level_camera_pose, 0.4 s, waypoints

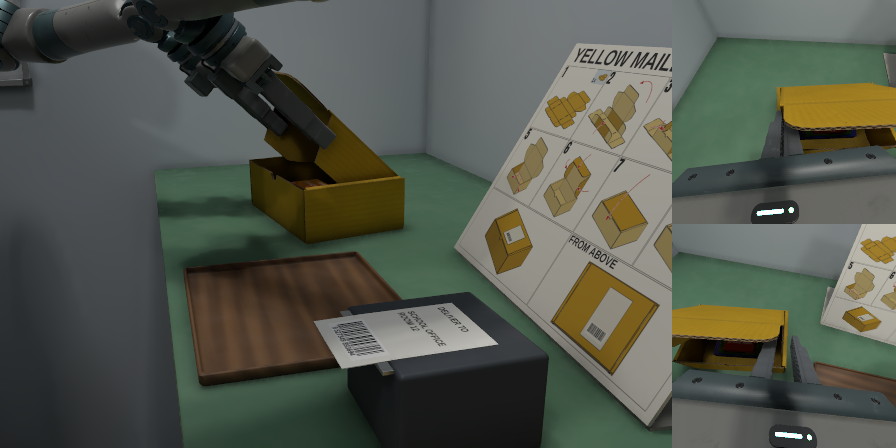R -24 140 894, 65 69 31, 37 6 -93, 24. L -98 159 1095, 65 70 30, 48 -7 -87, 2. Base. Camera 290, 0 29 96, 100 1 0
R494535473565569531537506407024 L475540524565570530548493413002 B500500500

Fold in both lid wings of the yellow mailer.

R495528460562572531553491416024 L475540524564570530548493413000
